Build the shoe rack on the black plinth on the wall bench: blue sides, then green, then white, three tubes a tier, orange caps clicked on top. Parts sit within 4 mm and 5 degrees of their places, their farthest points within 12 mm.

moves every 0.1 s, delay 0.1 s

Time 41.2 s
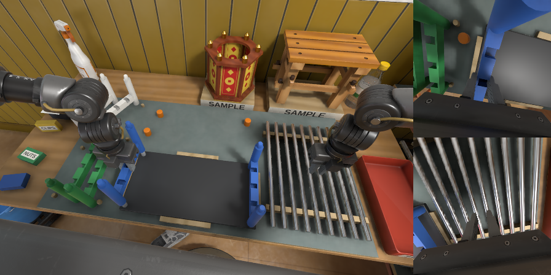C554 R591652324500600499599500486020e632547295 L434651327500600500599500487024e381554323 E509554

hold
hold
L500506500
L500511500501500501500
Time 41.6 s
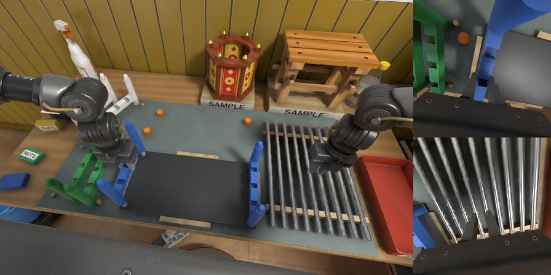C554 R591652324500600500599500486020e632547295 L434651327500600500599500487024e380554323 E509554

L500515500
L501515500
L501515500
L500517500
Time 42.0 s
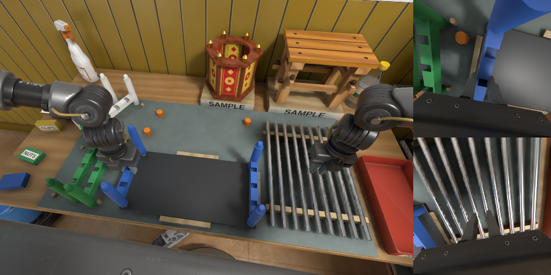C554 R591652324500600500599500486020e632547295 L435656327499600501599501486025e382558324 E509554

L499514500
L499509500499500499500
hold
hold
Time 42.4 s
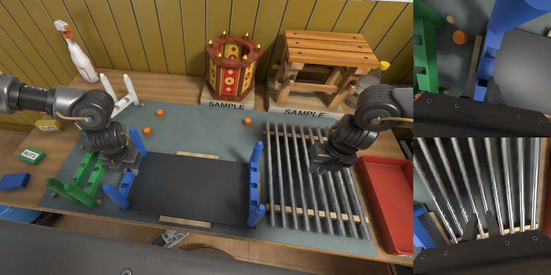C554 R591652324500600500599500486020e632547295 L435659327499600500599501486025e382560324 E509554

L499505500500500500519
hold
hold
hold
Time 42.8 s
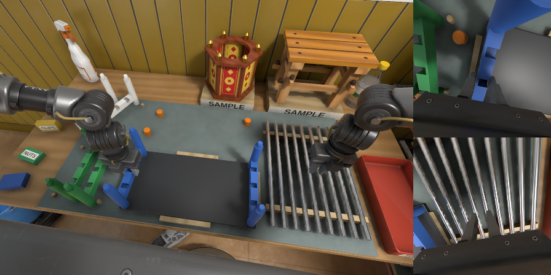C554 R591652324500600500599500486020e632547295 L434660327499600500599501486037e382560324 E509554

hold
hold
R498500499 L501497499
R489501500 L499489500
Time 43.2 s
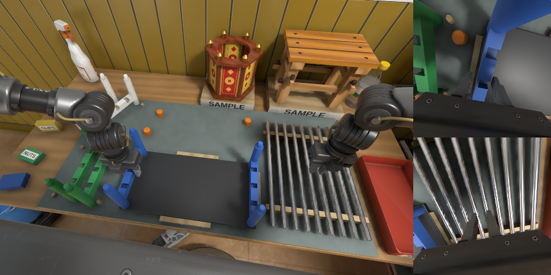C554 R591652324500600500599500486020e632547295 L434660327499600500599501486043e382561324 E509554

R477502501 L496479501
R459504502 L484467503
R446505501501500500500 L472460504
R440505501e457508531 L458461506
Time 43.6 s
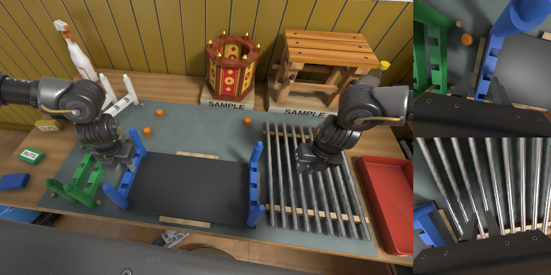C554 R579653324500600500599500486020e626549300 L430650328499600501599501486043e378555322 E509554

R445505501e458507527 L450467506
R461510501e467510519 L446469507
R480514500 L447470507e468482458
R493511500 L449469508e474483461
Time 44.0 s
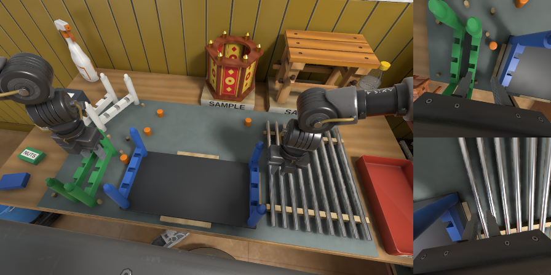C554 R560656325500600500599500486020e610552311 L410635331500600501599500486043e363546306 E509554

L453471507e479489465
L462478504
L473486503
L486493503
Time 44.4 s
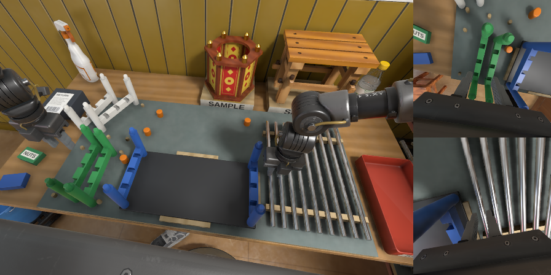C554 R558658325500600500599500486020e607555312 L391625333500600501599500486043e353542291 E509554

hold
hold
hold
hold
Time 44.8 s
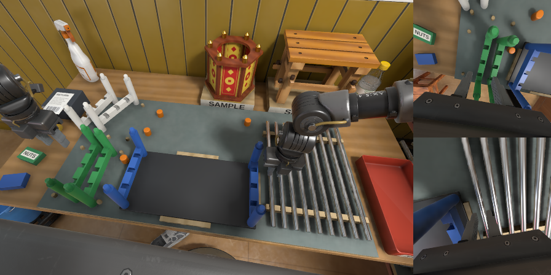C554 R558658325500600500599500486020e608555312 L389624334500600500599500486043e352542289 E509554

hold
R500511499
R500523499 L500500500
R501528499499500499500
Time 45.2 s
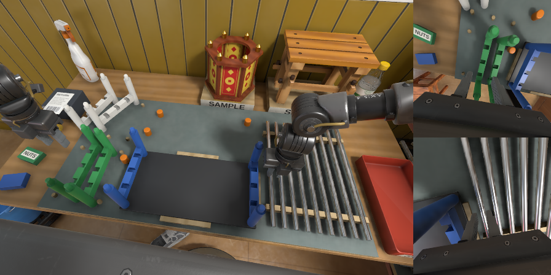C554 R559661325500600500599500486020e608556312 L390624334500600500599501486043e352542289 E509554

R501525500
R500515500
hold
hold
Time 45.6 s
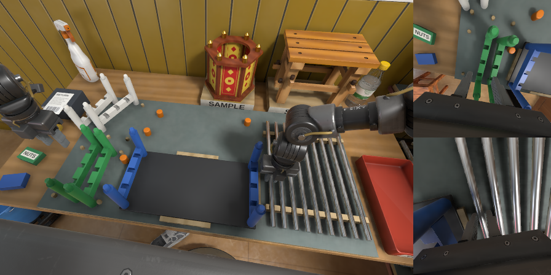C554 R559670325501600499599499486020e605564312 L389624334499600500599501486043e352542289 E509554

R500500500501500500480
hold
hold
hold
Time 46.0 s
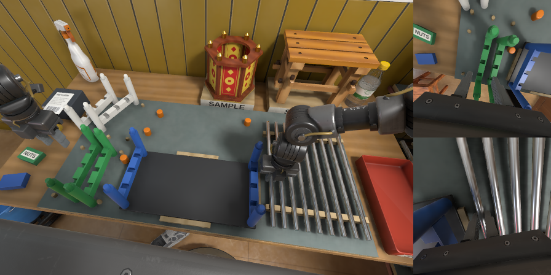C554 R559670325501600500599499486013e605564312 L389624334499600500599501486043e352542289 E509554

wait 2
R500489500
R500477500
R500459500
R500446499
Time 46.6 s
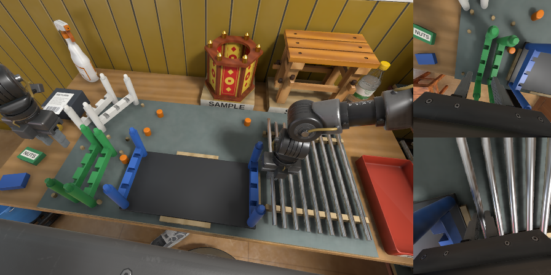C554 R558663325501600500599499486013e606560312 L389624334499600500599501486043e352542289 E509554

R500439499499500500500e507453498 Le500501500
R499437500499499500500e504450496 Le500496500
R492439501500494500500e497452497
R482444502500486500500e487456500
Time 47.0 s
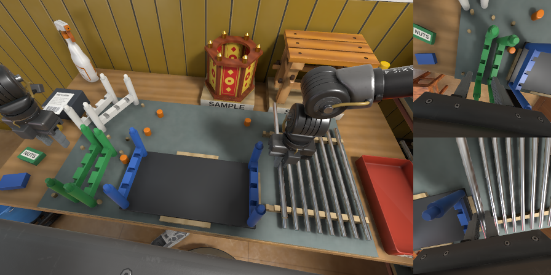C554 R558638325500600500599500487013e609542311 L389624334499600500599501486043e352541289 E509554

R468459504499474499500
R457479506499465499500
R448497507500460499500
R446509508500458499500
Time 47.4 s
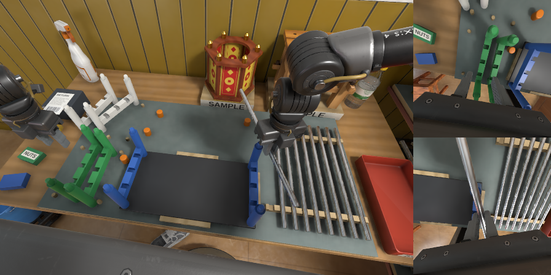C554 R544624327501600499596499528013e599529314 L389624334499600501599501486043e352541289 E509554

R446515507499457499500
R447515507499457500500e442506510
R447516506500458500500e442506506
R449518506500459500500e445510503
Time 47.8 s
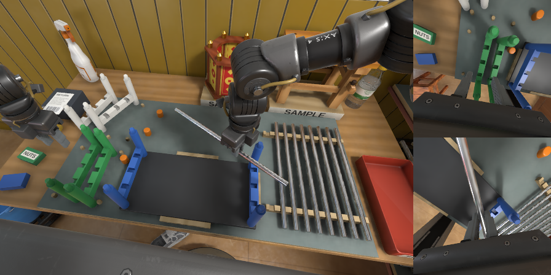C554 R521630330503600499561499580013e574531320 L389624334499600500599501486043e352540289 E509554

R455529506499464500500e449518501
R465539505499471500500
R479538503500483501500
R493528502501493501500
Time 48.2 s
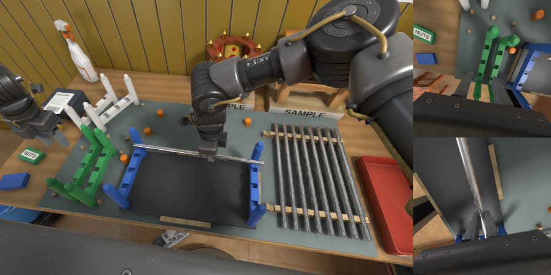C554 R503643332504600499516500599013e552538320 L390624334499600500599501486043e353540289 E509554

R500515501
hold
hold
hold
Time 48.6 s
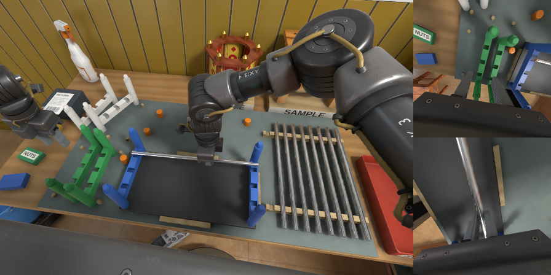C554 R502649332504600500514500599013e548544321 L389624334499600500599501486043e352541289 E509554

R500505500
R501511500e502513501
R501515500e503521500
R500516500e501521501
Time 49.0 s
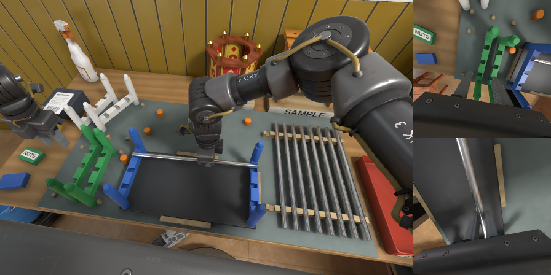C554 R503652332504600500514500599013e549546321 L389624334499600500599501486043e352540289 E509554

R499516499e499518500
R499514499e501515499
R500511500500500501500e504515500
R501510500500501501500e504514500
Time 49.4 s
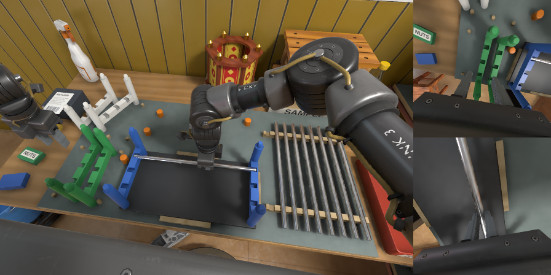C554 R502658332502600500514500599013e550554321 L389624334499600500599501486043e352541289 E509554

R501508500500501501500
R501510500500501502500
hold
hold
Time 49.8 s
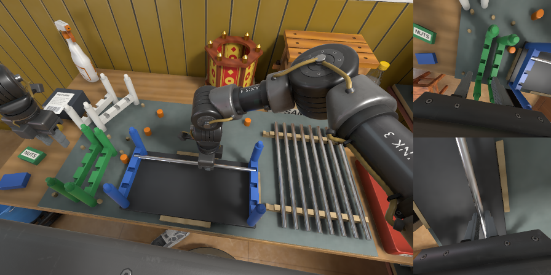C554 R502659333500600501514499599013e552557322 L389624334499600501599501486043e352541290 E509554

R501506500
R501503500499500500510
R501502500499500500506
hold
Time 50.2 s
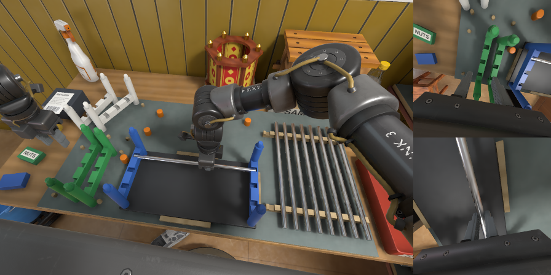C554 R502659333500600500514500599020e552557321 L389624334499600500599501486043e352540289 E509554

hold
R500498499
R500489499
R501477500
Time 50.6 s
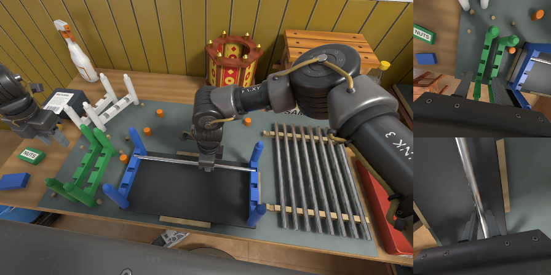C554 R502659332500600500514500599019e552557321 L389623334499600501599501486043e352540289 E509554

R502460500500501500500
R505447500500504500500
R516443499500511500500
R528447499500519500500
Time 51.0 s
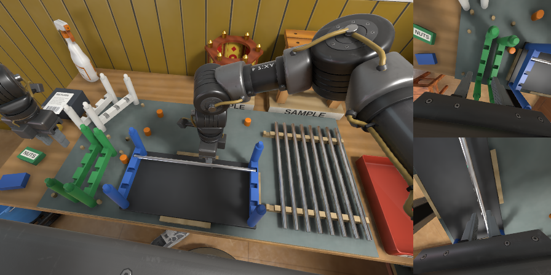C554 R504640332500600500518500598019e556546321 L389624334499600500599501486043e352540289 E509554

R544460499500529500500e544465496
R556474499499537500500e553473494
R562487498499541500500e559488492
R564494498499543500500e561499489
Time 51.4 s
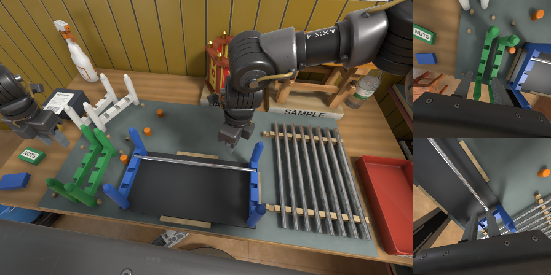C554 R523626332500600500559500581019e574532320 L389624334500600500599501486043e352541289 E509554

R564498497500543500500e559502485
R564499497500544500500e555492480
R562507498500543500500e550496479
R558517498499540500500e546510480
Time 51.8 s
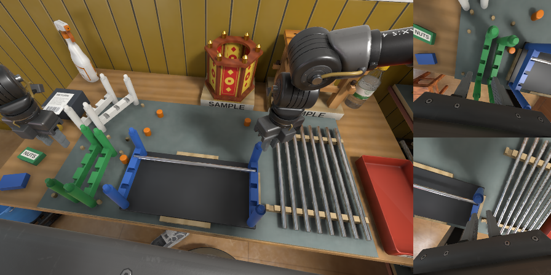C554 R550625331499600501596500529019e599530314 L389624334499600500599501486043e352540289 E509554

R547534498499532500500
R534549499500523499500
R518558500500512499500
R506557501
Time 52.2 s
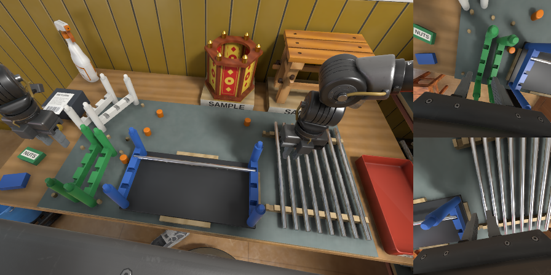C554 R567641330500600500599500488019e615540308 L389624334499600501599501486043e352541289 E509554

R501546500500501500500
R499531499
R499515499
hold
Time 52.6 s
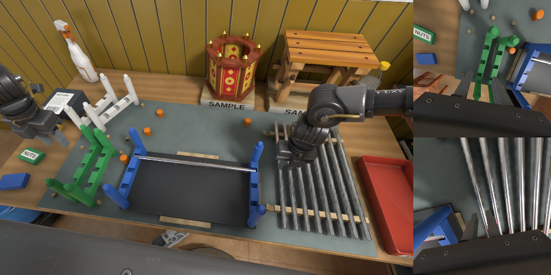C554 R568658330500600499599500485019e615554308 L389624334499600500599501486043e352541289 E509554

R500500500
R500500500
R500502500
R500511500
R500521500501499499500
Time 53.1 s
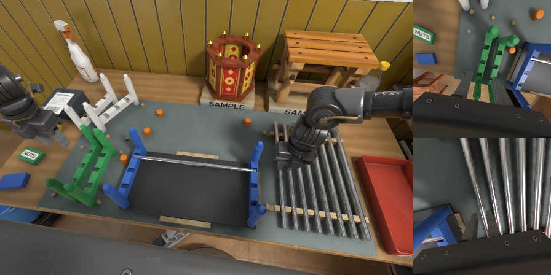C554 R568659330500600500599500486019e614556308 L389624334499600500599501486043e352541289 E509554

R500526500
R500524500
R500515500
hold
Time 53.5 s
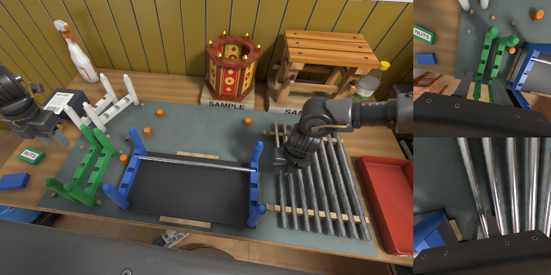C554 R568668330500600500599500487019e612563309 L389624334499600500599501486043e352540289 E509554

hold
R500500499500500500481
R500500500
hold
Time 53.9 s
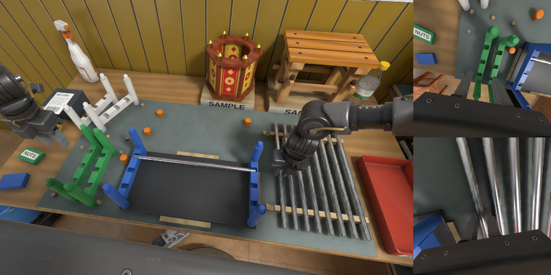C554 R568670330501600501599500487014e612564309 L389624334499600500599501486043e352541289 E509554

hold
hold
hold
R500490500
R500477500
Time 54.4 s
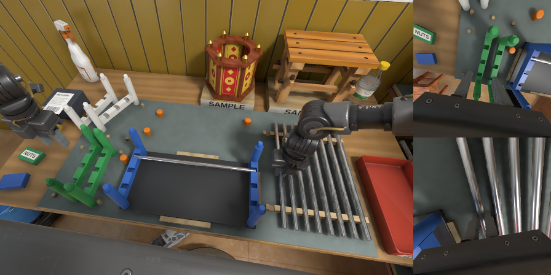C554 R568670330501600500599499487013e612564309 L389624334499600500599501486043e352540289 E509554

R500460500
R500448500
R499440499
R496438499499498500500e504455497
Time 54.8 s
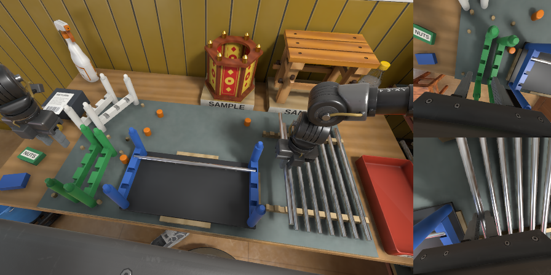C554 R568652330500600501599500486013e615554308 L389624334499600500599501486043e352541289 E509554

R486441498499491500500e493454501
R474446496499484500500
R458460494500475499500
R447476492500468499500
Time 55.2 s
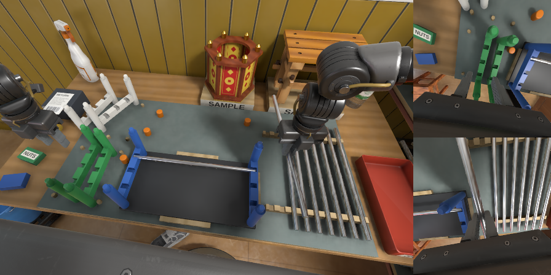C554 R560628329500600500600500503013e613536308 L389624334499600500599501486043e352540289 E509554

R440490491499464499500
R438499490499463499500
R438502490499463500500
R440503490499464500500e440497512
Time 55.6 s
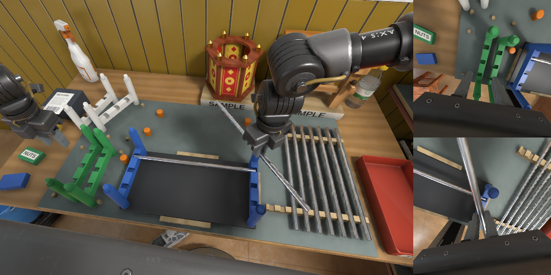C554 R536625325502600500585498553013e592531316 L389624334499600500599501486043e352540289 E509554

R438504490499463500500
R440506491500463500500
R442514491499465500500
R448525492499469500500
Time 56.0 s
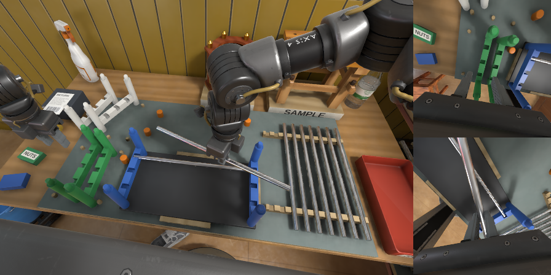C554 R510627322503600500545499589013e565531320 L389624334499600500599501486043e352541289 E509554

R461539494500476500500
R474546496500484501500
R488541498500492501500
R497529500500497501500
